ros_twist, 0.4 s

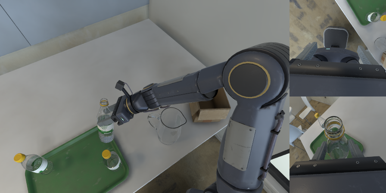R 497 -388 279, 82 27 -51, 11 -94 -32, 58. L 377 -8 464, 0 0 -100, 0 -100 0, 110. Camera 267 -151 838, 14 -54 -83, -98 -22 -3

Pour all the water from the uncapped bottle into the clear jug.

right_twist: {linear: {x: -0.207, y: -0.036, z: 0.006}, angular: {x: 0.42, y: 0.18, z: -0.53}}
right_gripper: {position: 0.051}
left_twist: {linear: {x: 0.000, y: 0.000, z: 0.000}, angular: {x: 0.00, y: 0.00, z: 0.00}}
left_gripper: {position: 0.110}
